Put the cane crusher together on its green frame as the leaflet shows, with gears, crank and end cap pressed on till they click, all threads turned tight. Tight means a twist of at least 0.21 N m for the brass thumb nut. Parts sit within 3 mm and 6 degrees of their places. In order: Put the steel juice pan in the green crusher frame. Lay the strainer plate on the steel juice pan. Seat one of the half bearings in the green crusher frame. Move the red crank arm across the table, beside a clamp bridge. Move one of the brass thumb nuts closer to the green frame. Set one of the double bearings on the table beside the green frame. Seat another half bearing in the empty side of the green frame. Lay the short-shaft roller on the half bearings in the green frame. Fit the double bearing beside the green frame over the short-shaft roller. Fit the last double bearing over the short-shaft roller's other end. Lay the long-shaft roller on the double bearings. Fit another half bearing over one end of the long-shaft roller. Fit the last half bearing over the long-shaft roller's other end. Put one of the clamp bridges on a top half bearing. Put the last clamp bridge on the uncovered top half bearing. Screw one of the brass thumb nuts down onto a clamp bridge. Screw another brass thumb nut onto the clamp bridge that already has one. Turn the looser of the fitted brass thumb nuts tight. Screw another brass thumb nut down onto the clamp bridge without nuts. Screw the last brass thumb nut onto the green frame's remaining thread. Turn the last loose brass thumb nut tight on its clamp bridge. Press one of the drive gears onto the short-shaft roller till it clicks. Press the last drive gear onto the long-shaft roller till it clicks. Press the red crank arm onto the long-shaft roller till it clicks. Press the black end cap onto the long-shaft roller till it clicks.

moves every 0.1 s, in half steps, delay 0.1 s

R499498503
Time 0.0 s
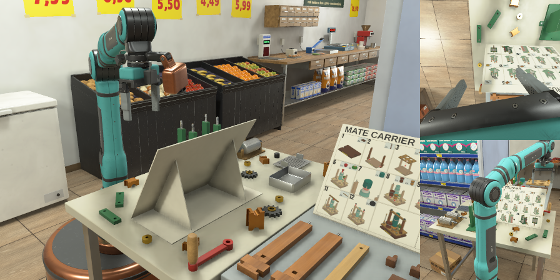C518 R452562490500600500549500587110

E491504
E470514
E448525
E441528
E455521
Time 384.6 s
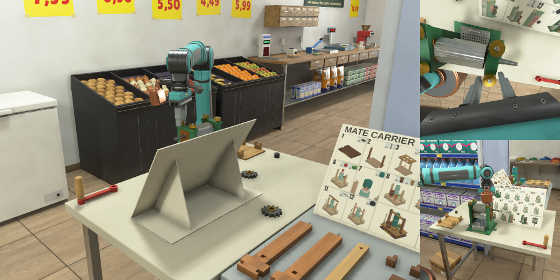C518 R471596583500600500467500406035

hold
R501496502500500500500
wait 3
R501496502500512500500
R501496502500522500500
R501496502500526500500
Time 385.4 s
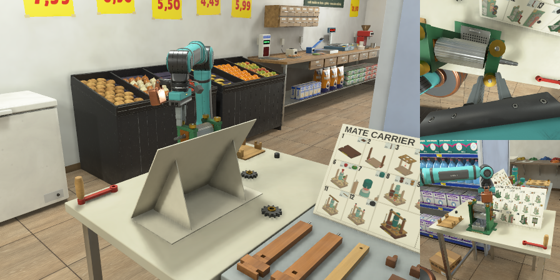C518 R471596583500600500466500406025

R501496502500522500500
hold
hold
hold
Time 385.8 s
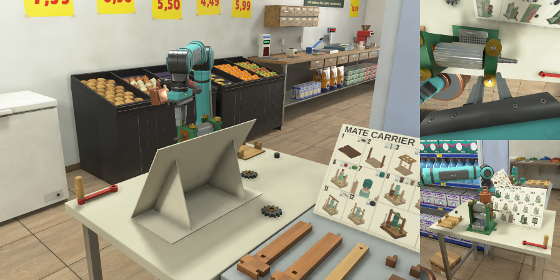C518 R471596583500600500458500409026

hold
R501496502498504501510
hold
hold
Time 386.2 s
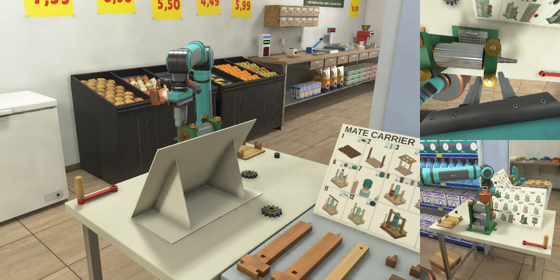C518 R471596583500600500457500410036

hold
hold
hold
R502482504
R504466503
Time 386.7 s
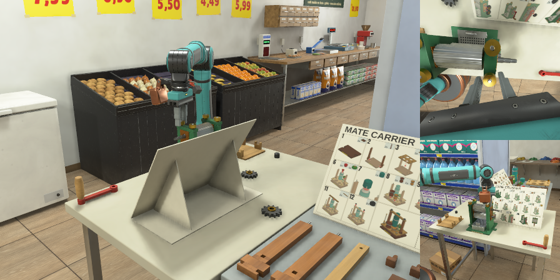C518 R471595583500600500456500410036

R511444504500496500500
R521434503499492503540
R550440502498488505540
R579456503497484508540
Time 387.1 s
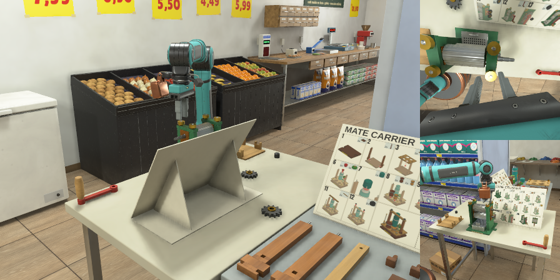C518 R473588583499600500458499409036

R609474503498478510540
R630484503498474512540
R643490503498472512540
R649494501498472511537
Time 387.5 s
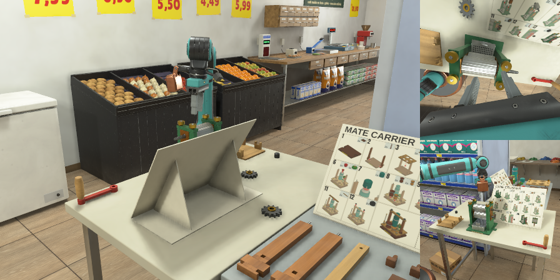C518 R489584583494600498469496405059

R651496495497472511500
R650498487497472511500
R648498473496472511500
R643498459498472511500
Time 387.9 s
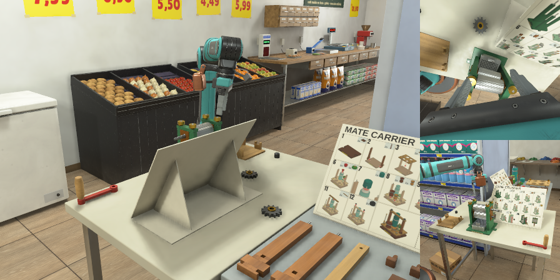C518 R512584582487599496484494402086

R637498443498470512500
R633498429497470512500
R625498416497470512500
R618498407498472512500
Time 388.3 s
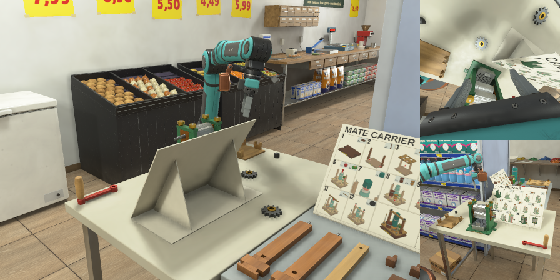C518 R533583573481598492500492400086

R608504396498472512500
R599510390497472512500
R586524384497470512500
R571538381498470512500
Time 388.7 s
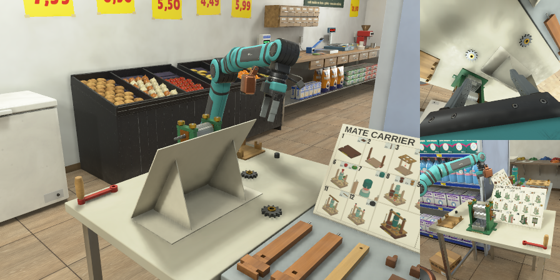C518 R550584557476596488516492402086

R548560381498470514500
R523578382499472514500
R499594388498472514500
R483602394498470514500
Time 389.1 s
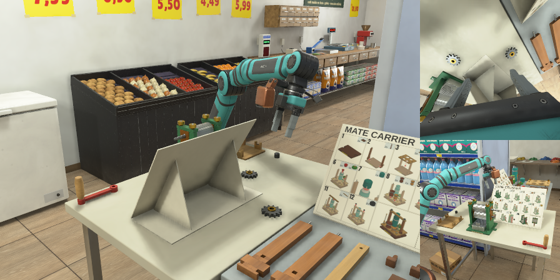C518 R558594538472594484532493405086

R472608399497470514500
R466610402497470514500
R462612406496470514500
R460614406497470514500
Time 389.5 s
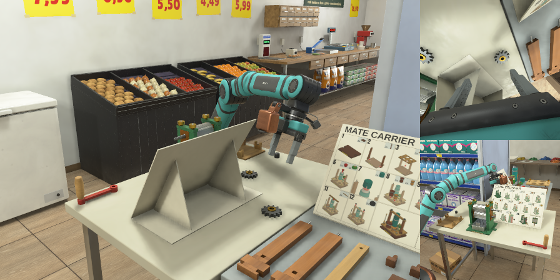C518 R554610522468592478547495412086

R460612411497472514500
R461606415499474513500
R467586430498478511500
R476562448499482509500
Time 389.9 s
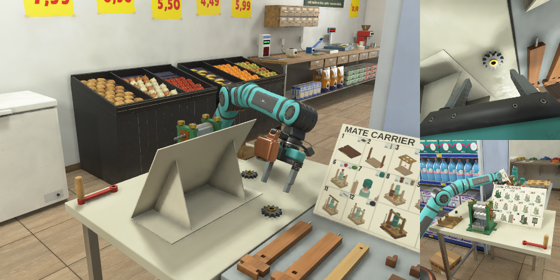C518 R548628508465589473560499420086

R486534472
R492514488
hold
hold
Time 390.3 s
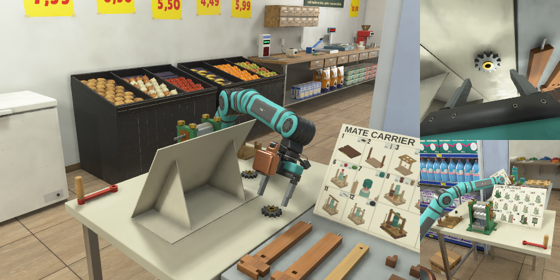C518 R546634502464588470564500424086

hold
hold
R502510504
R502524504
R502540504
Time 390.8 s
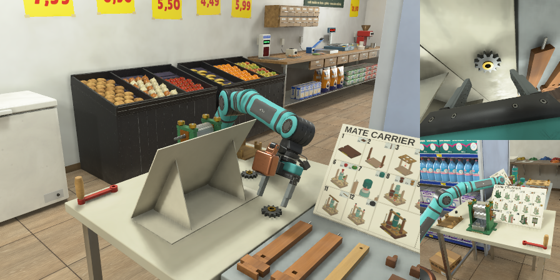C518 R546635502464588470565500424086

R502548504
R500542503
R500532503
R500516503
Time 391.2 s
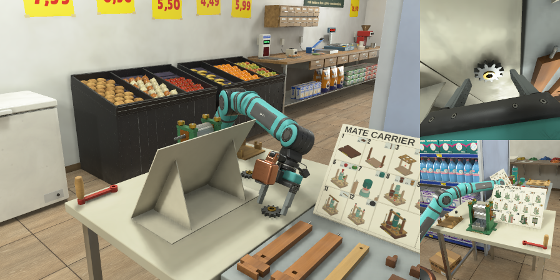C518 R546643503464588470564500424086

hold
hold
R500498503500498500460
R500498503500498500460
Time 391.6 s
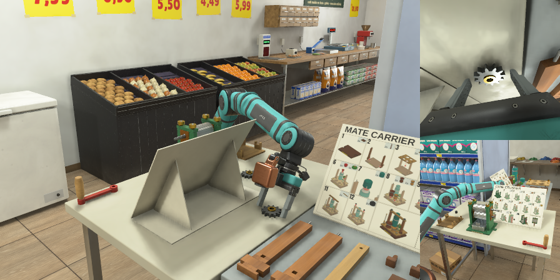C518 R546644503464588470565500424086

R500498503500500500460
R500496503500500500460
R502494501498500499490
R502486501498500499490
R500476503500500500490
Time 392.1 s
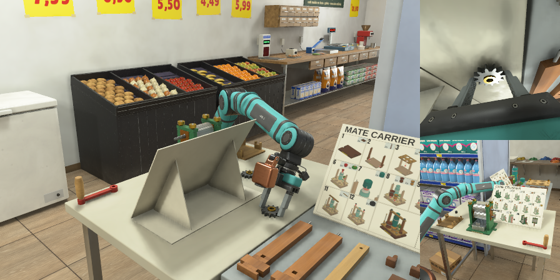C518 R546644503464588470565500424065

R500454503
R500438503
R500436503
R500444503
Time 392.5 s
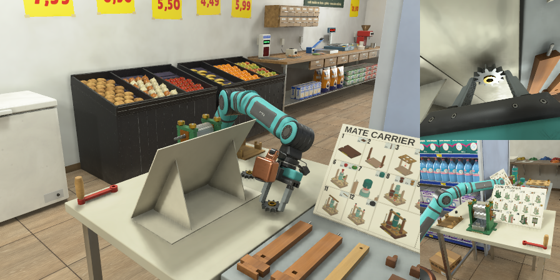C518 R546638503464588470565500424065

R500464503
hold
hold
hold
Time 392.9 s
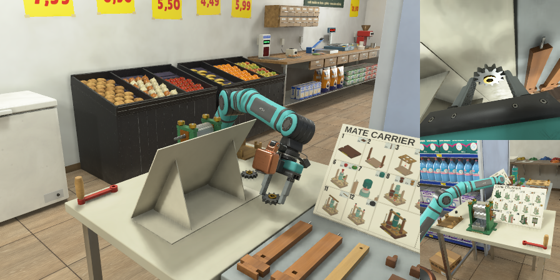C518 R546633503464588470565500424065

hold
R507484514
R512470529
R526444556497498500500
R535420580
R545404599500496500500
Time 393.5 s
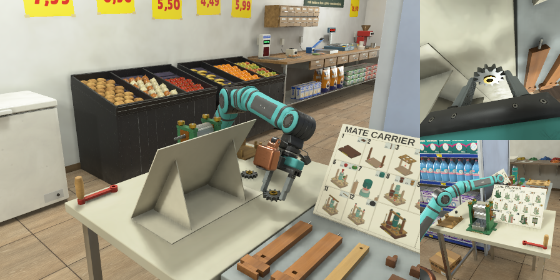C518 R547630506464588470565500424065

R548396610500496500500
R547396613
R547396616500496500500
R545400621
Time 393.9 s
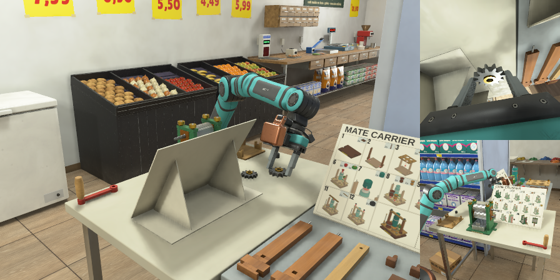C518 R554616521465588468567500425065

R539406627500496500500
R533418636
R523432643501496499500
R510452651
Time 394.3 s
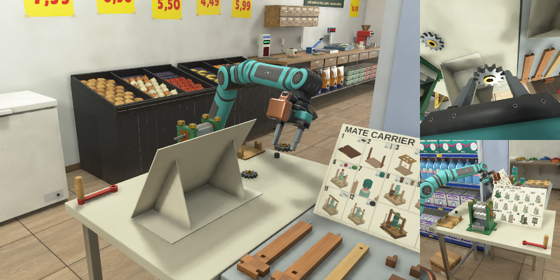C518 R560601540465588467568500427065

R495468654501496499500
R480474658
R467474654500496500500
R452468651
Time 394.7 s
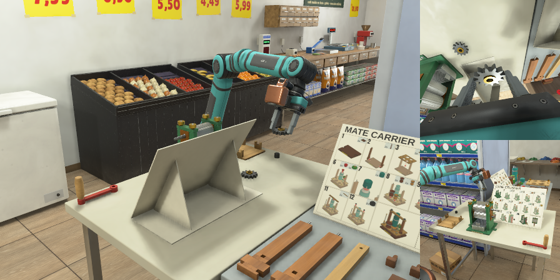C518 R561595563466588467569499428065

R443462645501496501500
R433454639
R426450635503496500500
R423448630
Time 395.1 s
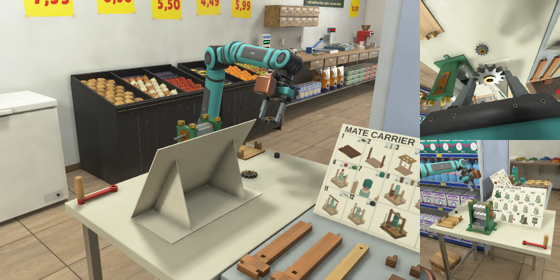C518 R553590586467588466571500429065

R424448623500496500500
R439456601
R454466576
R474480545
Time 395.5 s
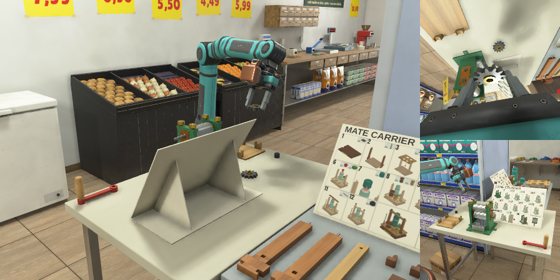C518 R542583605467588466572500431065

hold
R496494510
hold
hold
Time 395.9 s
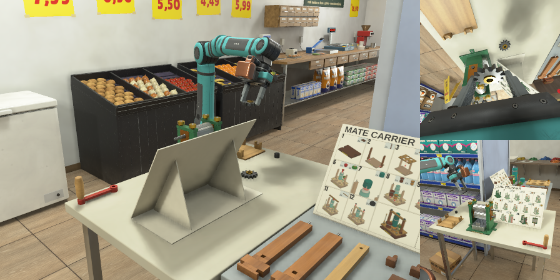C518 R539581610467588466572500431065

hold
hold
R496496501
hold
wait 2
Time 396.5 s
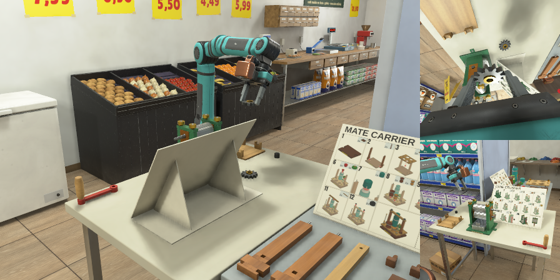C518 R538581610467588466572500431065

hold
B500499501
B500495503
B501488505
B501481508
B502474512
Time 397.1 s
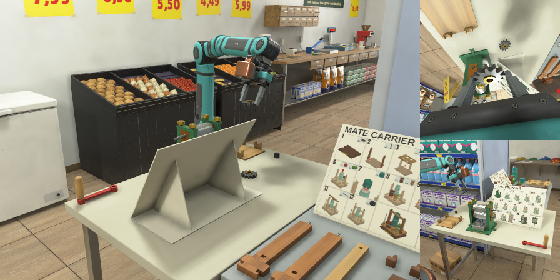C518 R538581610467588465573500431065

B502468516
B503462518
B503457520
B504452523
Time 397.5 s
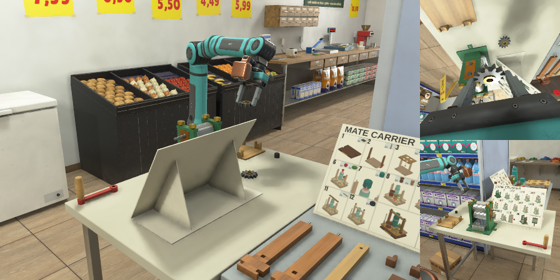C518 R533581606469588464576500434065

B504446526
B505441528
B505437530
B505434532
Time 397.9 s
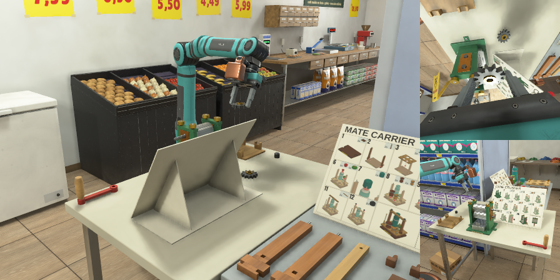C518 R526581598471588462580500440065

B506430533
B506427534
B507425536
B507424537
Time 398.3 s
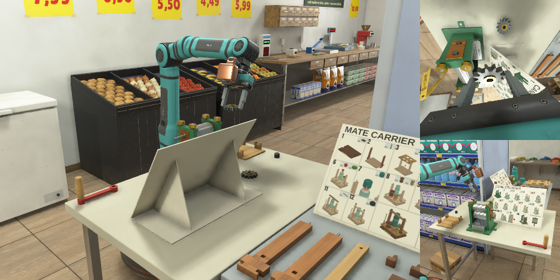C518 R518581588475588459585500448065

B507423537
B506422537
B506422537
B507422537
